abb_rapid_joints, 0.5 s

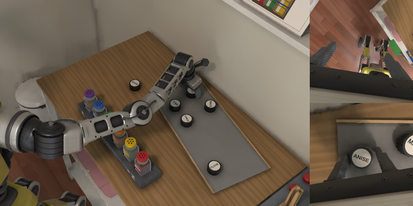R joints 69 40 -37 37 -137 81 -162, 604 -525 851, 26 -16 -95, -54 -84 0, 62. L joints -13 139 42 98 141 -100 37, 348 249 1169, 0 0 -100, 0 -100 0, 110. Torso joints 336. Base. Camera -479 -719 1973, 64 21 -74, 31 -95 0
T_ROB_R: MoveAbsJ [69.1,40.3,-36.9,36.8,-136.6,81.1,-161.7], vmax, fine, tool0;
T_ROB_R: g_MoveTo 61.8;
T_ROB_L: MoveAbsJ [-12.6,138.9,42.2,97.9,140.9,-99.5,37.0], vmax, fine, tool0;
T_ROB_L: g_MoveTo 110.0;
Set_torso [336.3];
Set_base [0.0,0.0,0.0];

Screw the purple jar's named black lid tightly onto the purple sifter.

T_ROB_R: MoveAbsJ [67.1,42.8,-36.5,45.0,-135.3,85.0,-159.0], vmax, fine, tool0;
T_ROB_R: g_MoveTo 36.7;
T_ROB_L: MoveAbsJ [-12.5,138.8,42.2,98.0,140.9,-99.6,37.0], vmax, fine, tool0;
